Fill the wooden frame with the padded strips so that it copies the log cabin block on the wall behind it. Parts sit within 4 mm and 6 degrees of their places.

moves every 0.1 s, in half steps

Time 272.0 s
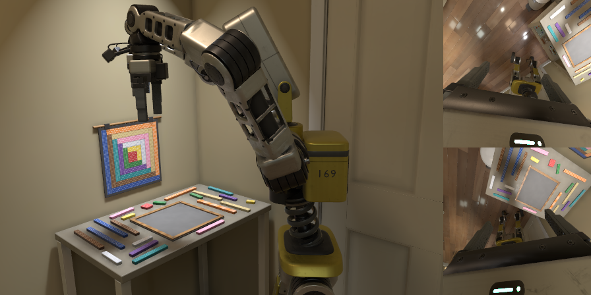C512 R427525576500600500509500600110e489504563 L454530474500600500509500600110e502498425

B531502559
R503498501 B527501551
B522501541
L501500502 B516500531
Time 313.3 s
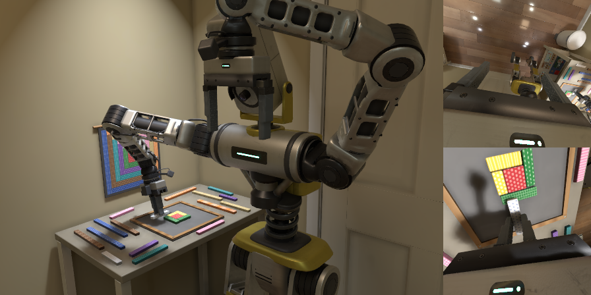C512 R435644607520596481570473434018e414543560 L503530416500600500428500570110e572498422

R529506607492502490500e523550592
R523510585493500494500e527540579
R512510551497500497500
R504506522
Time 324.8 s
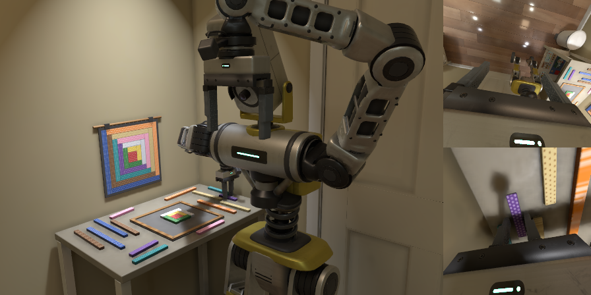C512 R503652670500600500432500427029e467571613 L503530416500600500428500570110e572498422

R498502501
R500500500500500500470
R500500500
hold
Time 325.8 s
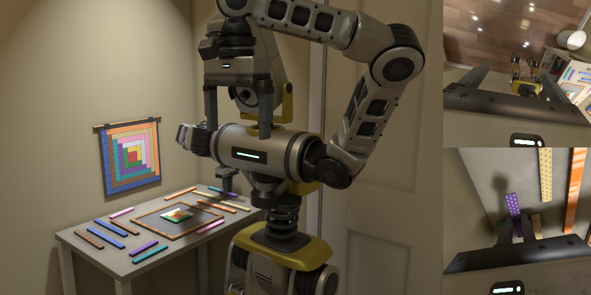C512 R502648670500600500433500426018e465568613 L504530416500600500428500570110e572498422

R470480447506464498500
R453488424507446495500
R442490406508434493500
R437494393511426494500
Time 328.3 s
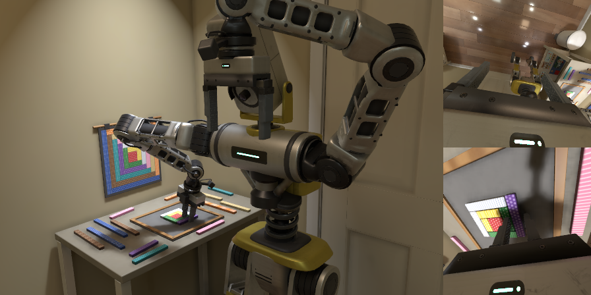C512 R461650606481597518570526433025e418553575 L503530416500600500428500570110e572498422

hold
hold
hold
R500482500
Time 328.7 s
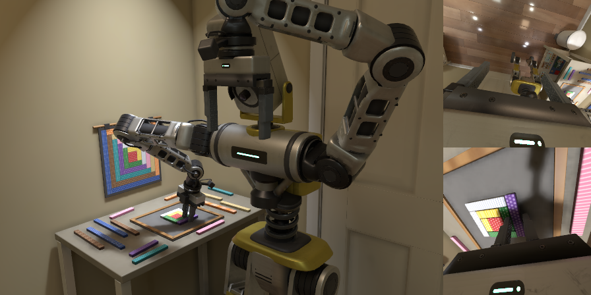C512 R461650606481597518570526433024e418553575 L503530416500600500428500570110e572498422

R497464497500500500505
R479468478499498496500
R457482452495496493500
R434492424491496493500
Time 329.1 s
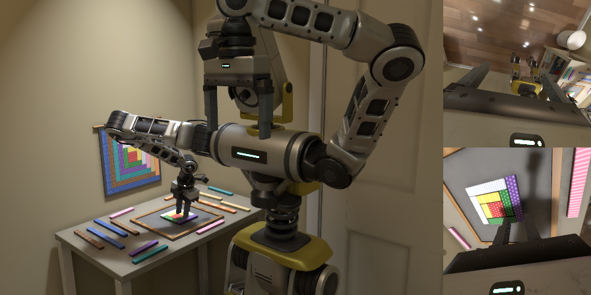C512 R454644599484598515572522434029e414548564 L503530416500600500428500570110e572498422

R422498403490494489500
R422502392489492487500
R426504387489492487500
R433508382490492489500
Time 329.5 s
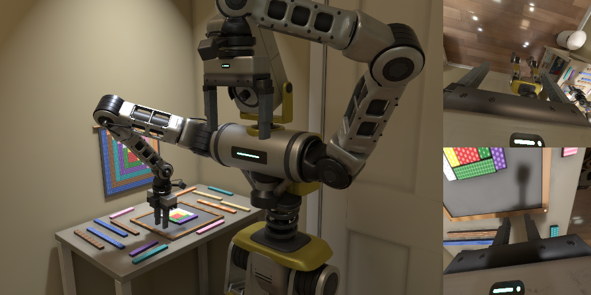C512 R438645575492599506577510437029e414534540 L503530416500600500428500570110e572498422

R441510381490492489500
R454514393491494488500
R466516413493496492500
R480512446494498496500
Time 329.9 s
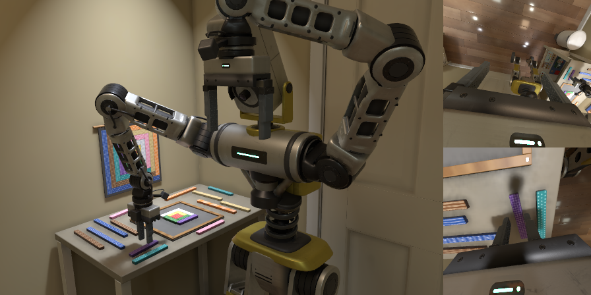C512 R429648554499600501580501440029e419525532 L503530416500600500428500570110e572498422

R492506477
R498502494
hold
hold
R499512498500498500500
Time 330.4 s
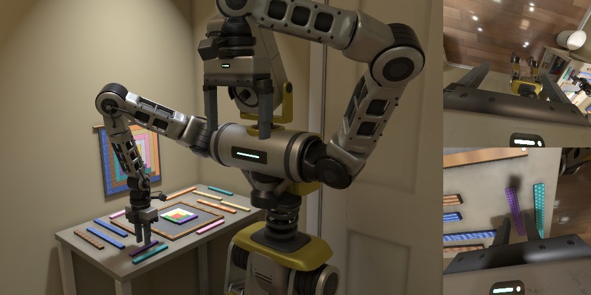C512 R428648552500600500580500440029e419524532 L503530416500600500428500570110e572498422

R497524499
R497522499
R500512500
R500504500
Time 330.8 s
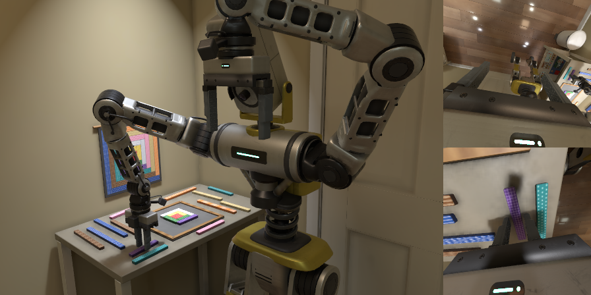C512 R428652552500600500580500440029e417529530 L503530416500600500428500570110e572498422

R500502500
hold
hold
R500500500500500500470
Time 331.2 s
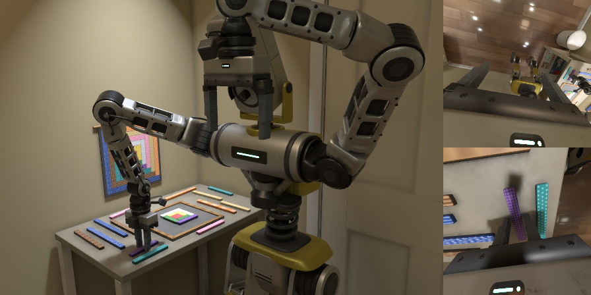C512 R428652552500600500580500440029e417530530 L503530416500600500428500570110e572498422

hold
hold
hold
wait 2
R500478500
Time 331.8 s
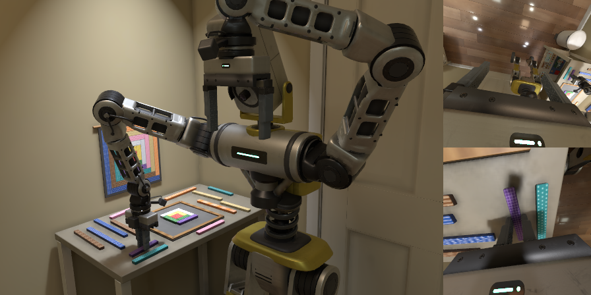C512 R428652552500600500580500440018e417530530 L503530416500600500428500570110e572498422

R501460504499498498500
R505464519499484496500
R510478539498466494500
R516488560497446491500e503490554
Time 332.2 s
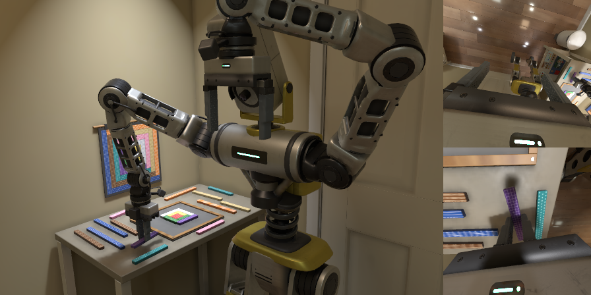C512 R429646555501600499585498447018e420521538 L504530416500600500428500570110e572498422

R520490576496434489500e500500545
R521494586498428488500e494514530
R522496590500426487500e489522517
R522498590501426485500e487526517
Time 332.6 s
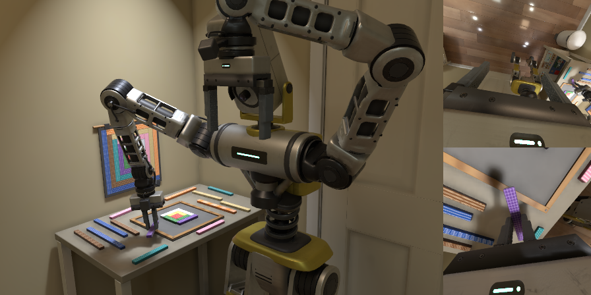C512 R433644574511599500599489501018e419523546 L504530416500600500428500570110e572498422

R522498590503428486500e490522525
R522500590504428488500e494518536
R520504589506428487500e500514547
R516508577507438489500e507508553
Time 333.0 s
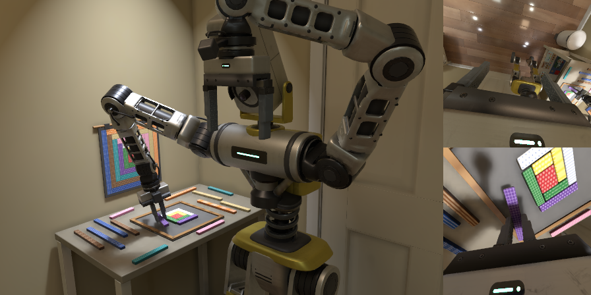C512 R438644591518598509586480546018e418527554 L503530416500600500428500570110e572498422

R512510562506450493500e511504553
R508508538503470497500e510500539
R504504516502488499500e505500519
Re502500506
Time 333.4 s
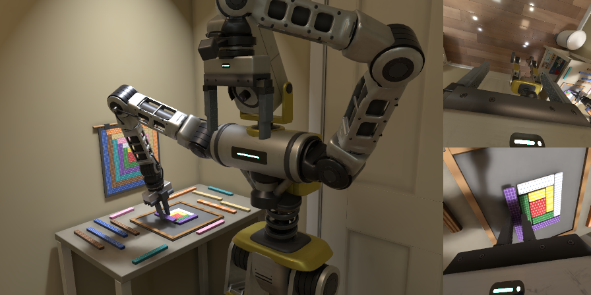C512 R440646603518597518567475570018e419528562 L504529416500600500428500570110e572498422

R500500500
hold
hold
R502512499
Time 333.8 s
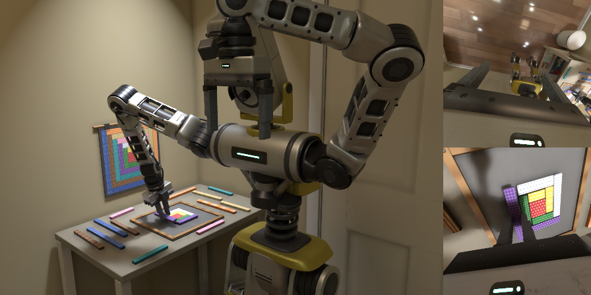C512 R440646603518597519567474570018e420528562 L503530416500600500428500570110e572498422

R504524499
R505522502
R506514504
R504506505
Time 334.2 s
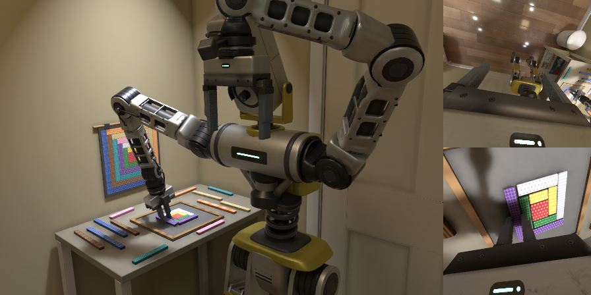C512 R441650603518597518567475570018e421530568 L503530416500600500428500570110e572498422

R501502502500500500510
R501500502500500500506
R500500500
hold
hold
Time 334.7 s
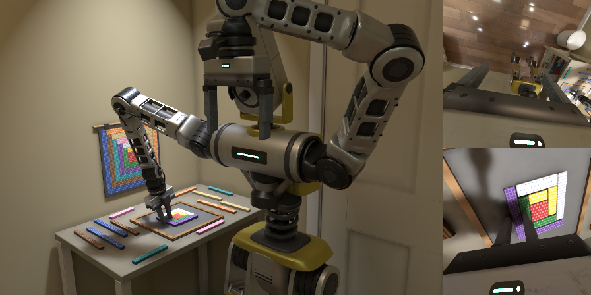C512 R441650604518597518567475570024e421530569 L503530416500600500428500570110e572498422

hold
R500482500
R496464501500502500505
R479468508497516503500
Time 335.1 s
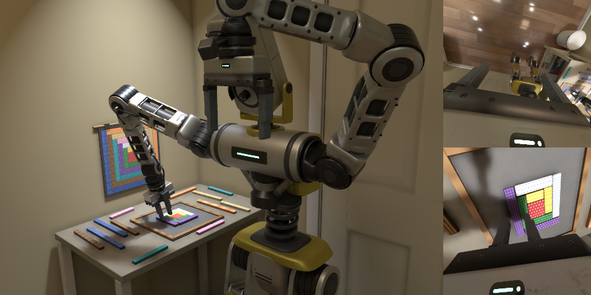C512 R441646604518597518567475569029e420528564 L503530416500600500428500570110e572498422

R458484518494534507500
R434494529493554509500e476540470
R415496536492566514500e483542495
R408498540492572518500
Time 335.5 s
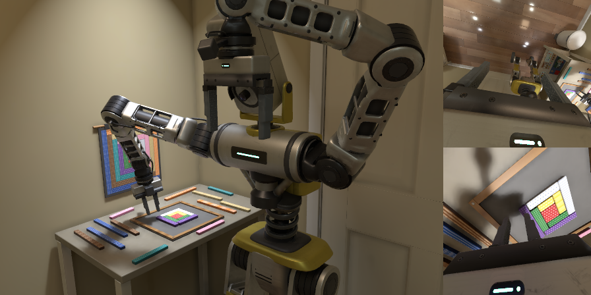C512 R425644611514599506592485536029e415536557 L503529416500600500428500570110e572498422

R406502541494574519500
R406506541499574520500
R405506542501574519500
R403506544503574520500
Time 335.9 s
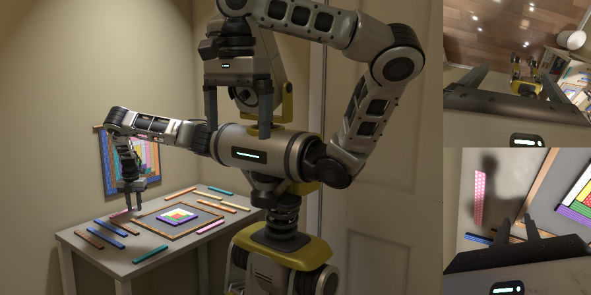C512 R404645620502600500598498482029e414545562 L503530416500600500428500570110e572498422

R406508545505572519500e506530534
R417512541506562517500e505534530
R433514533507550512500e503534520
R460510519505532509500
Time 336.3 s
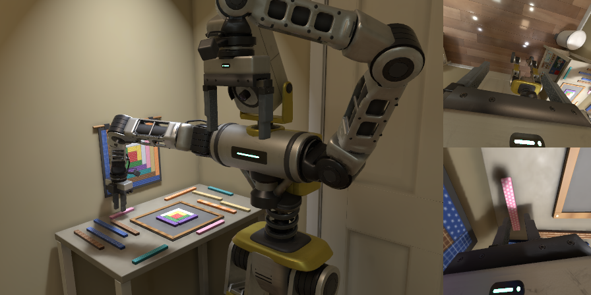C512 R389647627493600505584508446029e415553568 L503530416500600500428500570110e572498422

R482506509
R495502504
R501500502500500500500
R500500500
hold
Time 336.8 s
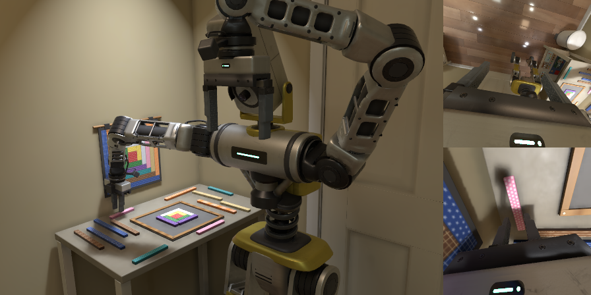C512 R387648628492599506580510441029e415554569 L503530416500600500428500570110e572498422

R500502500
R502514499
R502526499
R503524501
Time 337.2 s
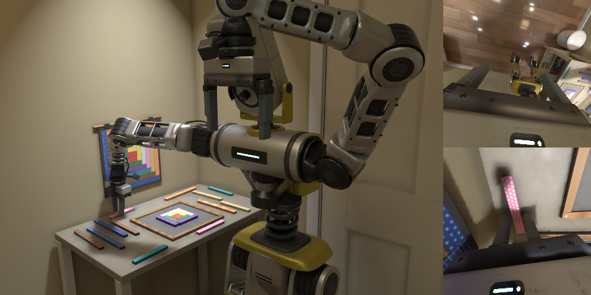C512 R387651628492599506580510441029e416555570 L503530416500600500428500570110e572498422

R502514499
hold
R500502500
R500500500500500500470
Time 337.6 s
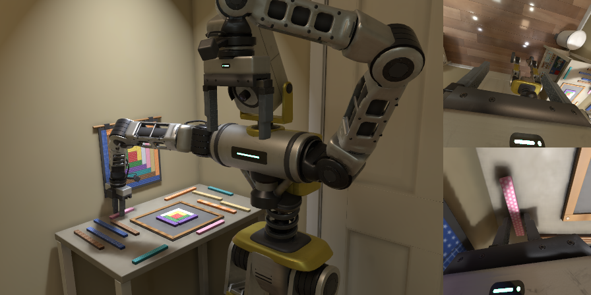C512 R388653628492599506580510441029e416556571 L503530416500600500428500570110e572498422

R500500500
hold
hold
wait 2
R500480500
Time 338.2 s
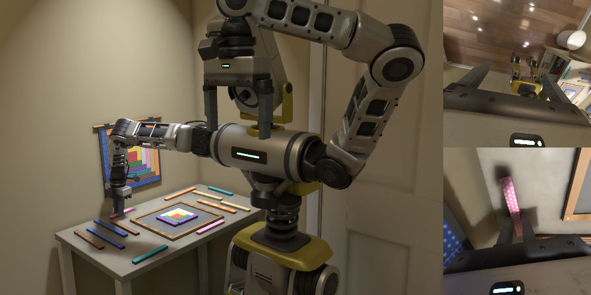C512 R388652628492599506580510441018e416556571 L503530416500600500428500570110e572498422

R504460499
R528460496496502495500
R560474495492506490500
R591486492488508485500
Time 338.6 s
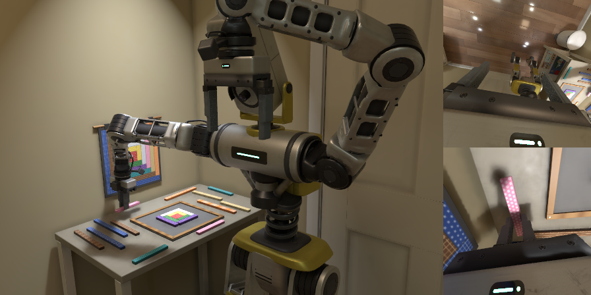C512 R394645628495600504579506439018e415552567 L503530416500600500428500570110e572498422

R615492487484510480500e505482507
R625496486482510479500
R626498488482510479500
R611504489485508482500
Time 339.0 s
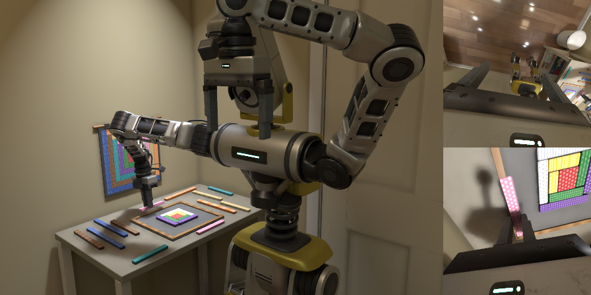C512 R423644625511599490573485433018e416549570 L503530416500600500428500570110e572498422

R588510491488506485500
R553510493492504490500
R523506498
hold
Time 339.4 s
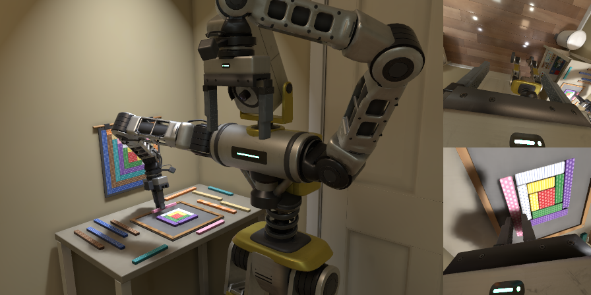C512 R433646623516597484571478433018e417551573 L503530416500600500428500570110e572498422

hold
hold
R500512500
R502522499
R506520498
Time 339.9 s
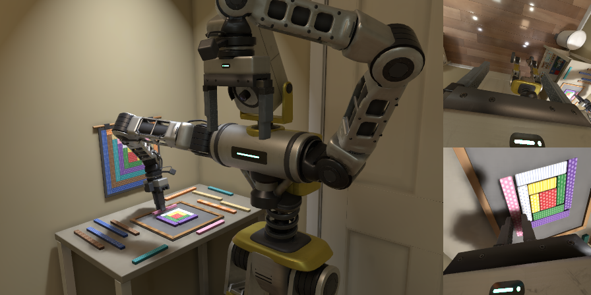C512 R433648623516597485571478433018e418552574 L503530416500600500428500570110e572498422

R506514493
hold
R501504497500500500510
R500502500500500500506
